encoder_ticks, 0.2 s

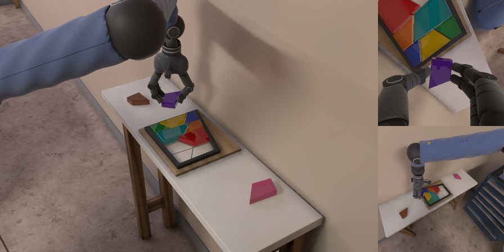R joints -10 112 5 111 -69 21 19, 589 -631 94, 8 11 -99, -17 98 9, 43, tips 0 -33 176, 15 32 178, -15 32 178. Torso joints 601. Base. Camera -516 -1109 820, 76 29 -58, 33 -94 -3
1939,3324,2100,3313,1259,2292,2261,43,0,-33,176,15,32,178,-15,32,178,601,0,0,2048

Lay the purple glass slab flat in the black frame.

2004,3277,2073,3319,1209,2274,2292,28,0,-9,168,15,12,172,-15,11,172,602,0,0,2048
